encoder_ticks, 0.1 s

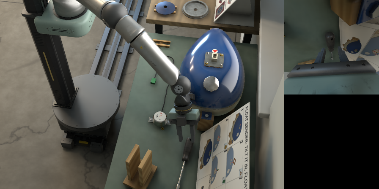R joints 42 78 15 47 -53 36 -84, 655 -518 64, 21 -49 -84, 95 -9 29, 40. Torso joints 582. Camera 680 -1315 1399, -14 59 -80, 98 19 -4
2521,2934,2222,2581,1447,2455,1094,40,582

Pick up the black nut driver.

2519,2985,2239,2500,1461,2487,1052,40,582
